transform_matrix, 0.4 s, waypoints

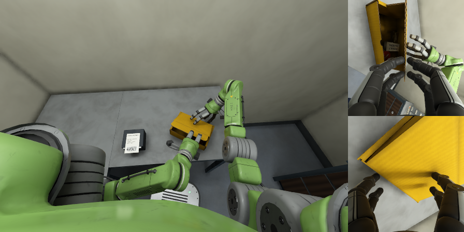R 505 -80 100, -32 46 -83, -47 69 56, 111, tips 19 -64 146, 18 63 147, -18 64 147, -18 -63 147. L 345 -45 195, 78 -25 -57, 55 -17 82, 4, tips 18 9 147, 18 -11 147, -18 -10 147, -18 10 147. Base. Head 10 58. Camera 101 12 758, 52 9 -85, 17 -98 0
right matrix: -0.826 -0.467 -0.316 0.505 -0.564 0.686 0.460 -0.080 0.002 0.558 -0.830 0.100; gripper: 0.111; thumb: 0.019 -0.064 0.146; index: 0.018 0.063 0.147; middle: -0.018 0.064 0.147; ring: -0.018 -0.063 0.147
left matrix: 0.307 0.545 0.780 0.345 0.952 -0.174 -0.254 -0.045 -0.003 0.820 -0.572 0.195; gripper: 0.004; thumb: 0.018 0.009 0.147; index: 0.018 -0.011 0.147; middle: -0.018 -0.010 0.147; ring: -0.018 0.010 0.147
base: 0.000 0.000 0.000
head: 0.176 1.011

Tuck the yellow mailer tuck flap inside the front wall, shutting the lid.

right matrix: -0.826 -0.472 -0.307 0.505 -0.563 0.689 0.456 -0.080 -0.003 0.550 -0.835 0.099; gripper: 0.107; thumb: 0.019 -0.064 0.147; index: 0.018 0.059 0.147; ring: -0.018 -0.062 0.147
left matrix: 0.309 0.513 0.801 0.345 0.951 -0.166 -0.260 -0.044 -0.001 0.842 -0.539 0.181; gripper: 0.000; thumb: 0.018 0.002 0.144; index: 0.018 0.001 0.143; middle: -0.018 0.000 0.143; ring: -0.018 0.000 0.143
head: 0.174 1.010
